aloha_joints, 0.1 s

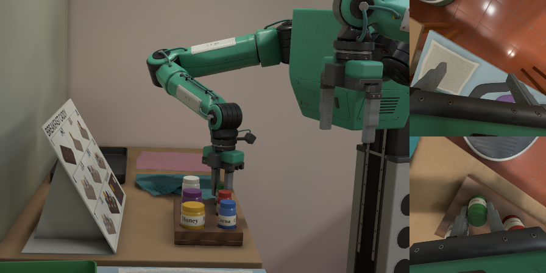R joints 75 31 -108 124 65 -77 77, 379 -83 68, 0 0 -100, -36 93 0, 32. L joints 130 86 -116 111 97 -102 25, 448 515 356, 0 0 -100, 0 100 0, 110. Torso joints 705. Base. Camera 1140 1409 547, -42 -89 -19, -91 42 4
[2.274, 1.509, -2.028, 1.942, 1.698, -1.783, 0.437, 1.00, 1.310, 0.547, -1.879, 2.169, 1.127, -1.344, 1.336, 0.29, 0.705, 0.000, 0.000, 0.000]

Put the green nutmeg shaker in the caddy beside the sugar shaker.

[2.274, 1.509, -2.028, 1.942, 1.698, -1.783, 0.437, 1.00, 1.304, 0.548, -1.882, 2.164, 1.119, -1.340, 1.334, 0.25, 0.705, 0.000, 0.000, 0.000]
